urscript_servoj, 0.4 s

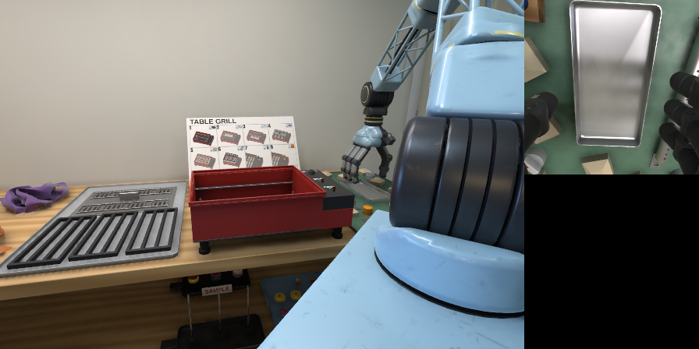R joints 85 40 26 97 -22 48 -102, 338 -637 78, 0 0 -100, 61 79 0, 109, tips 0 -67 176, 30 66 178, 0 66 178, -30 66 178. Torso joints 456. Base. Camera 66 360 372, 57 -76 -30, -80 -60 0
servoj([1.4829, 0.6970, 0.4524, 1.6977, -0.3869, 0.8358, -1.7764])
rq_move(72)
set_thumb([0.000, -0.067, 0.176])
set_index([0.030, 0.066, 0.178])
set_middle([0.000, 0.066, 0.178])
set_ring([-0.030, 0.066, 0.178])
set_torso([0.456])
set_base([0.000, 0.000, 0.0000])

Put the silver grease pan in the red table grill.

servoj([1.4617, 0.7517, 0.4223, 1.7087, -0.4139, 0.7680, -1.7567])
rq_move(90)
set_thumb([0.000, -0.061, 0.176])
set_index([0.030, 0.060, 0.178])
set_middle([0.000, 0.060, 0.178])
set_ring([-0.030, 0.060, 0.178])
